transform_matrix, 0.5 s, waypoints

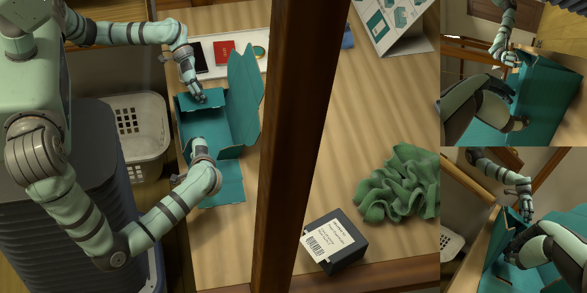R 382 -5 828, -6 49 -87, 21 86 47, 0, tips 11 36 104, 19 42 105, 4 41 105. L 428 173 870, 48 -31 -82, 12 95 -29, 39, tips 13 -18 104, 15 -74 105, 3 -65 105. Base. Camera 309 -953 2082, 9 60 -79, 99 -17 -1
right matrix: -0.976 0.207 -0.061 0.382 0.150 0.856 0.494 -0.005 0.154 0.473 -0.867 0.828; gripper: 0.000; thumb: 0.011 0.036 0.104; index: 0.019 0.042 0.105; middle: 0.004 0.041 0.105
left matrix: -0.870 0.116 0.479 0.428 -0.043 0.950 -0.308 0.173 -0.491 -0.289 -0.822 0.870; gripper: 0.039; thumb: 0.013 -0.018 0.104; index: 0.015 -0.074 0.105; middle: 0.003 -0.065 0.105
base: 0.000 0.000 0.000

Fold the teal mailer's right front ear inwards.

right matrix: -0.983 0.073 0.170 0.389 0.154 0.836 0.526 -0.069 -0.104 0.543 -0.833 0.828; thumb: 0.012 0.038 0.103; index: 0.018 0.040 0.104; middle: 0.003 0.041 0.105
left matrix: -0.875 0.111 0.472 0.431 -0.033 0.957 -0.287 0.173 -0.484 -0.267 -0.833 0.860; gripper: 0.025; thumb: 0.015 -0.035 0.100; index: 0.017 -0.056 0.104; middle: 0.004 -0.056 0.103
